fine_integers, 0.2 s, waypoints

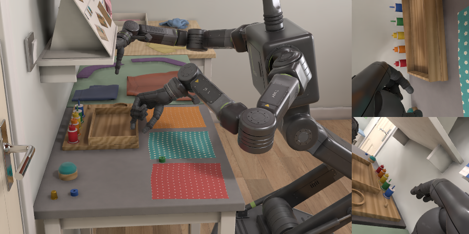R 641 -259 910, 27 50 -82, 39 72 57, 96, tips 15 -12 123, 21 106 124, 4 106 125, -13 107 122, -28 104 102. L 546 251 863, 48 52 -70, -74 67 -1, 18, tips 15 -24 124, 15 -70 126, 6 -44 74, -10 -40 66, -21 -39 60. Base. Camera 580 1683 1478, -9 -92 -38, -99 10 0
64077,-25882,90956,7091,27745,8735,9600,1502,-1207,12306,2110,10567,12423,396,10634,12532,-1254,10670,12162,-2815,10437,10222,54624,25139,86349,-9675,21831,3937,1819,1458,-2379,12436,1536,-7013,12552,622,-4383,7424,-977,-4024,6572,-2131,-3921,5979,0,0,0

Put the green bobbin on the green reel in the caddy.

64092,-25904,90945,7094,27750,8718,9600,1492,-1200,12307,2113,10562,12425,393,10631,12533,-1256,10666,12164,-2816,10434,10224,51706,28231,85199,-10889,21373,4471,1871,1464,-2318,12436,1486,-6980,12543,608,-4411,7385,-989,-4043,6532,-2104,-3845,5912,-1,1,3
